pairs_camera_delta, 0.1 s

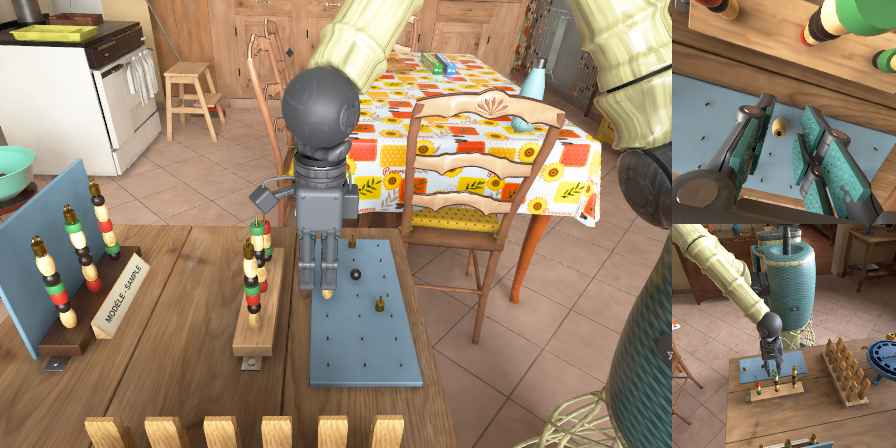R -25 65 597, -4 84 55, -3 -55 84, 28. Camera 427, 4 -84 -54

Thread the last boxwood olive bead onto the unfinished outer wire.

position x=-1 y=+2 z=+1 rotation rx=-0.2 ry=+0.0 rz=+0.0
